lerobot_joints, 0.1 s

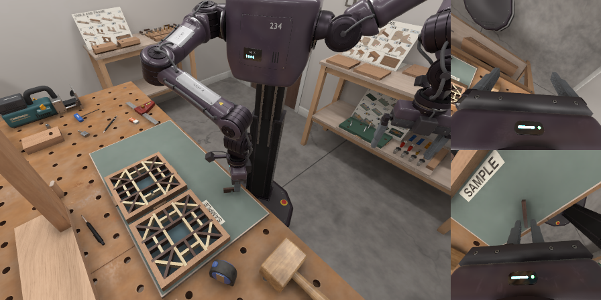R joints 81 8 -108 88 -71 -8 52, 414 18 46, 0 0 -100, -88 -47 0, 20. L joints 14 129 -19 125 -65 30 120, 329 434 290, 0 0 -100, 0 100 0, 110. Torso joints 877. Base. Camera 906 192 702, -67 -29 -68, -38 92 -2
{"right_j1.pos": 81.4, "right_j2.pos": 8.3, "right_j3.pos": -107.8, "right_j4.pos": 88.0, "right_j5.pos": -70.6, "right_j6.pos": -8.1, "right_j7.pos": 51.9, "right_grip.pos": 18, "left_j1.pos": 13.7, "left_j2.pos": 129.2, "left_j3.pos": -19.1, "left_j4.pos": 124.7, "left_j5.pos": -65.0, "left_j6.pos": 29.5, "left_j7.pos": 119.8, "left_grip.pos": 100, "t1.pos": 876.5, "forward.pos": 0.0, "left.pos": 0.0, "turn_left.pos": 0.0}

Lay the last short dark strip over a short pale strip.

{"right_j1.pos": 80.5, "right_j2.pos": 7.9, "right_j3.pos": -108.4, "right_j4.pos": 86.8, "right_j5.pos": -69.6, "right_j6.pos": -8.7, "right_j7.pos": 51.1, "right_grip.pos": 18, "left_j1.pos": 13.7, "left_j2.pos": 129.2, "left_j3.pos": -19.1, "left_j4.pos": 124.7, "left_j5.pos": -65.0, "left_j6.pos": 29.5, "left_j7.pos": 119.8, "left_grip.pos": 100, "t1.pos": 876.6, "forward.pos": -0.1, "left.pos": 0.0, "turn_left.pos": 0.0}
